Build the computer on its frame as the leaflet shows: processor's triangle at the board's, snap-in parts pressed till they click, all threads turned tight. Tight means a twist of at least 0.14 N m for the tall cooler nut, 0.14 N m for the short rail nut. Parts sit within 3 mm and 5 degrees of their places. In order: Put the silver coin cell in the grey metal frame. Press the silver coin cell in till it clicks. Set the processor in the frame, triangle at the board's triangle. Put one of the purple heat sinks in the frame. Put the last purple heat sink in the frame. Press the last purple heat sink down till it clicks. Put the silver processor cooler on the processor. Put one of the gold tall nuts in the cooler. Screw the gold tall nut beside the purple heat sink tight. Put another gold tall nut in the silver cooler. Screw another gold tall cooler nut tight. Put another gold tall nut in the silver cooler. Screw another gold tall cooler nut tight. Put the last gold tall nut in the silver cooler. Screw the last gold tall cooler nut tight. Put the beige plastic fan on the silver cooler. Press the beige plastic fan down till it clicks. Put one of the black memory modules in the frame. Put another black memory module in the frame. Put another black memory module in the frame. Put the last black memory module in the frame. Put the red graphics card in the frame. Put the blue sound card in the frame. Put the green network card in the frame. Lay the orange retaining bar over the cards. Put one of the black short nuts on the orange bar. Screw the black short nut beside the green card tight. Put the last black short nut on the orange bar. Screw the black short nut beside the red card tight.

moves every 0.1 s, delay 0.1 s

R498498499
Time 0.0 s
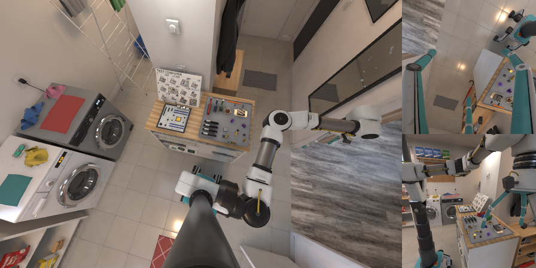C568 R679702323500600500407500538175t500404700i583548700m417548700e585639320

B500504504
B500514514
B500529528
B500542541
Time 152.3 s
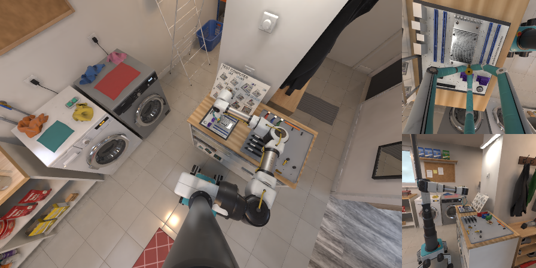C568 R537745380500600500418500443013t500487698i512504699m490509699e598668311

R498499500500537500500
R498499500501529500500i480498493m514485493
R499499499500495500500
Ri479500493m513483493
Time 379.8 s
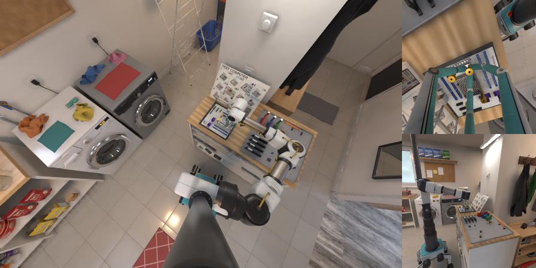C568 R559746365500600500400500501013t500488699i513503699m490510699e618673295

R498499500500510500500t500516494i472497490m520479489
R498498500500507500500i472498490m519478489
R498498500501506500500i471499490m518478489
R498498500501505500500i471500490
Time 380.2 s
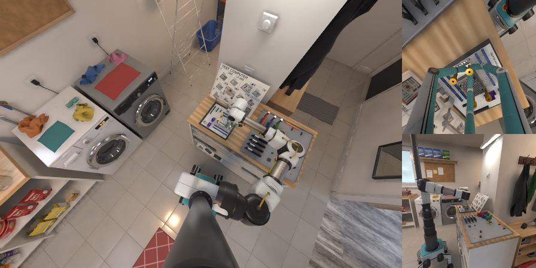C568 R559746365500600500401500515013t500488699i513503699m491510699e617674295

R498499501500505500500
R498499501500505500500i470501490m518476489
R498498501500505500500
R498498501501506500500e501497500
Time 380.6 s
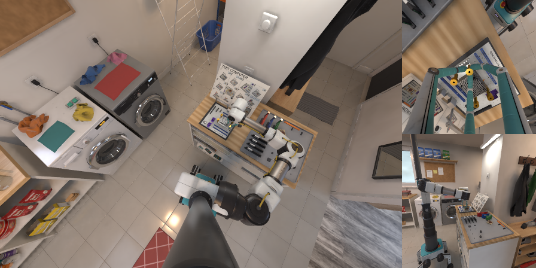C568 R559746365500600500402500521013t500488699i513503699m490509699e617674295

R498498501500506500500i470502490m517475489
R498498501500505500500
R498499501500505500500
R498498501501505500500
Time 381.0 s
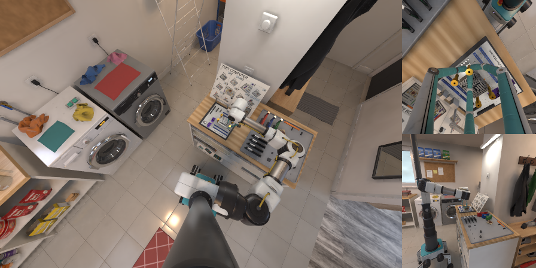C568 R559746365500600500404500527013t500488699i513503699m490509699e617673295

R498498501501506500500m516474489
R498498501501506500500
R499499500500499500500
hold
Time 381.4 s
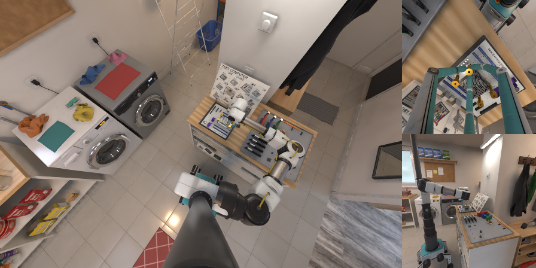C568 R558746365500600500405500533013t500488699i512503699m489508699e617674295

R499499500
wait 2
Rt500510497i483500495m512487494
Rt500502499i497500499m502497499
Rt500499500i501501500m499500500
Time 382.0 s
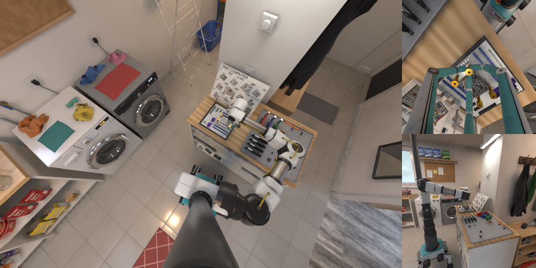C568 R559746365500600500405500530013t500488699i512503699m489508700e618674295

Rt500499500m498500500
Rt500498500i501502500m498500500
Rt500498500i501502500m498501500
Rt500493500i505506500m494503500
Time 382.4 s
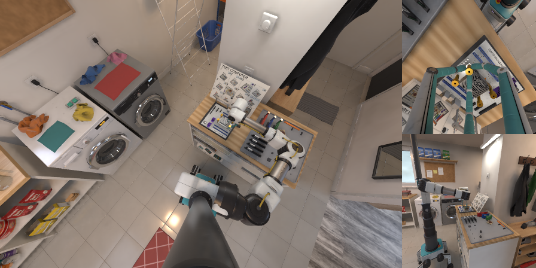C568 R559746365500600500405500530019t500485699i515504699m486509700e618674294

Ri505506500
Ri503504500m496501500
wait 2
Rt500499501i500501500
hold
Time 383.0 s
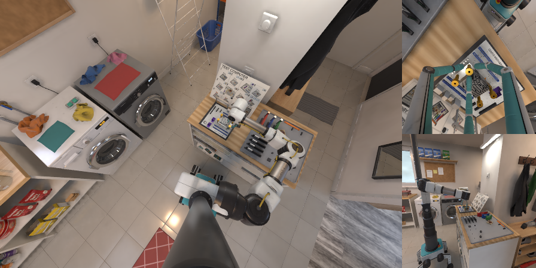C568 R559746365500600500405500530032t500477700i520511700m480511700e618674294

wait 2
R499486499
R502474500t500498500i502501500m498501500
R517468501t500492500i506504500m493504500
R535473502500501500500t500487500i511506500m489506500
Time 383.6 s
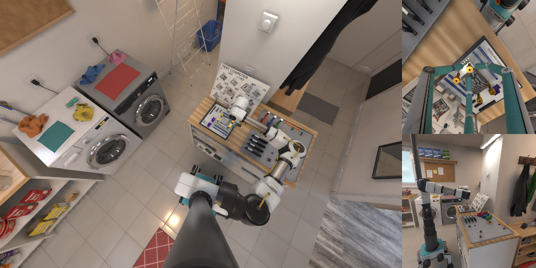C568 R559741365500600500405500530036t500476700i521512700m479512700e618672294

R554483504500503500500t500485500i513508500m486508500
R565492505500504500500t500484500i514508500m486508500
R570498506500504499500t500488500i511506500m489506500
R571501505500504499500e518494477
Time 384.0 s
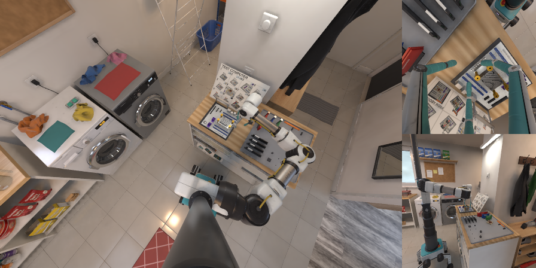C568 R579736366499600500406499533075t500455700i538522700m462522700e625668288

R570502505500504499500i503502500e515494480
R571502505500504500500i501501500e513494482
R571502502500504499500
R571502500500504499500
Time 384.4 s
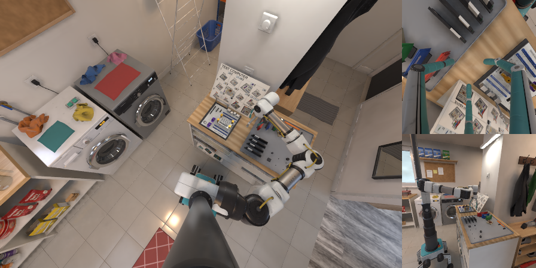C568 R604737368499600500407499538084t500452700i542524700m458524700e630666281

R570502495500505499500
R570503490500505499500
R569503485501505499500
R569503481501505499500e511495480
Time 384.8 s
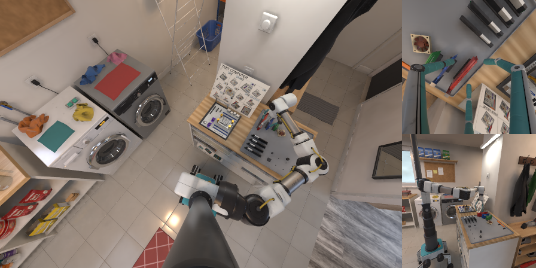C568 R629738366499600499410500543084t500452700i542524700m458524700e633666275

R568502479500505499500e509495482
R567503478500505499500
R565508478500505499500
R559515479500505499500
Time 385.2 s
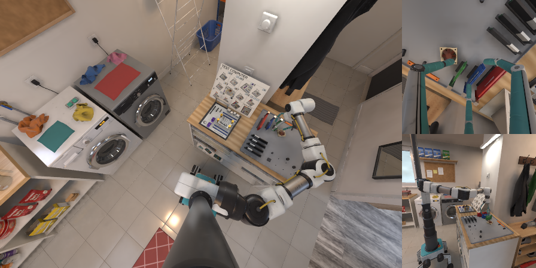C568 R653740359500600500412500548084t500452700i542524700m458524700e636664268

R544525484
R526533490
R511533496
R503528498
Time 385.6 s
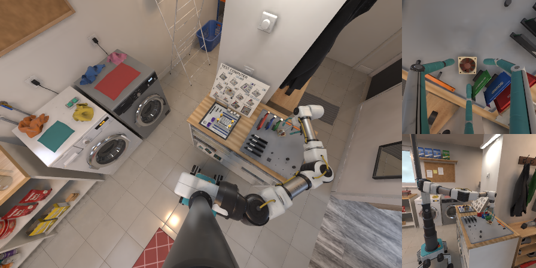C568 R667749354500600499414500552084t500452700i542524700m458524700e636667267

R499516499
hold
hold
hold
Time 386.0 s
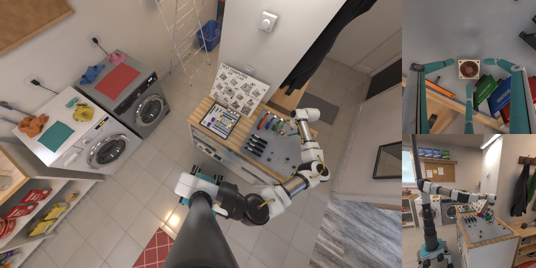C568 R668755354500600500414501551084t500452700i542524700m458524700e635670268

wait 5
R498504499
R499511498
R499515498e496505503
R499514498e497503505
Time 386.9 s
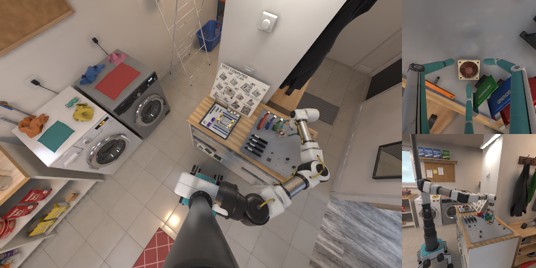C568 R668757354500600500414501551084t500452700i542524700m458524700e635671268

Re497502504
R498503499
hold
Rt500503500i498499500m503499500
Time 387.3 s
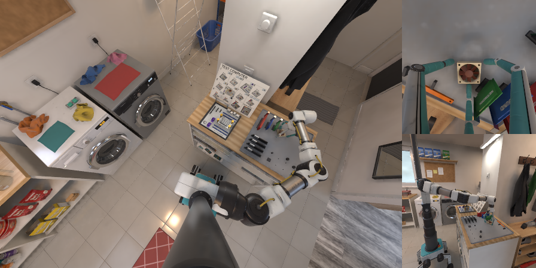C568 R668762353500600500414501551084t500452700i542524700m458524700e635672268

Rt500505500i496497500m505498500
Rt500505500
Rt500505500i496498500m504497500
Rt500505500i495498500m504497500
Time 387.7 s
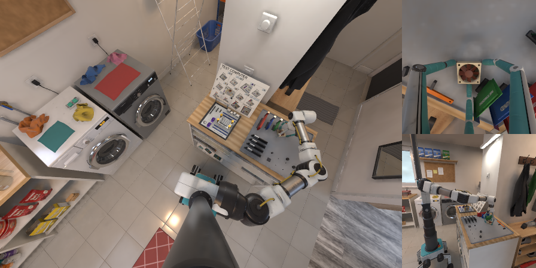C568 R668762353500600500414501551075t500456700i539522700m462522700e635672268

Rt500506500i495498500m505497500
Rt500501500i496497500m501500500
Rt500504499i495497499m505497499
Rt500508498i491494498m510494498
hold
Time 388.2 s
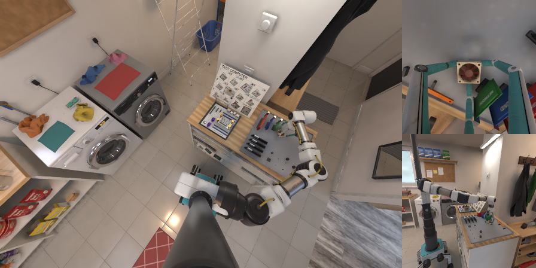C568 R668762353500600500414501551067t500461700i535521700m465520700e635672268

hold
hold
R498484499
R498469499
R495451500
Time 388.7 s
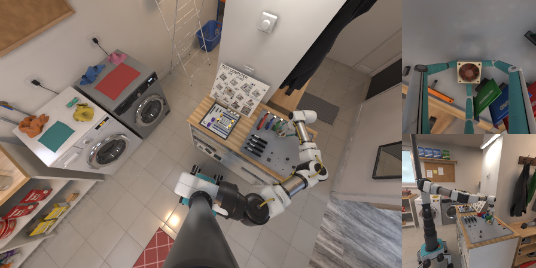C568 R668760353500600500414501551066t500461699i535521700m466520700e635672268

R488443501500499501500
R469446505500494501500
R448457509500487500500e503486497
R431474512500482500500e501491501
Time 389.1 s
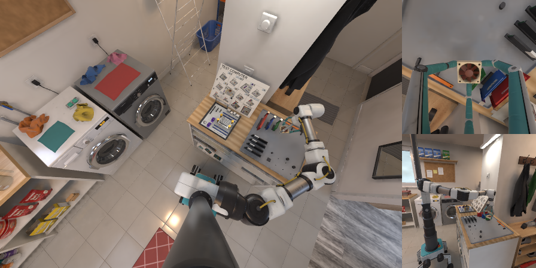C568 R662742355500600500412500548066t500461699i535521700m466520700e637666265

R424486514500481500500
R422494514500481500500
R421496515500481500500
R420496514500481500500
